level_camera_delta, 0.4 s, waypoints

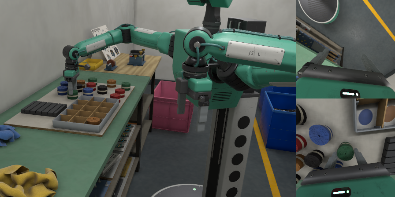R -383 539 1579, 0 100 0, -9 0 -100, 56. L 132 325 769, 0 100 0, 32 0 -95, 110. Base. Camera 594, 2 34 94, 100 -5 0

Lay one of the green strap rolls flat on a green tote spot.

R500484499500499500490 L500500500500500500500 B500500500
